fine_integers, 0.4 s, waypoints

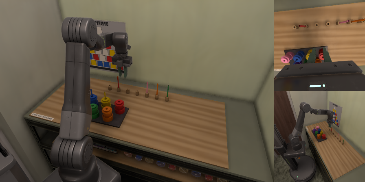R 604 200 218, 0 0 -100, 29 -96 0, 23. Base. Camera -145 -439 826, 65 47 -60, 58 -82 -1
60364,20041,21839,-31061,-4574,-13,2307,0,0,0

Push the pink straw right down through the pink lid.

71171,11431,19771,-31098,-4565,-65,2307,5,-4,0
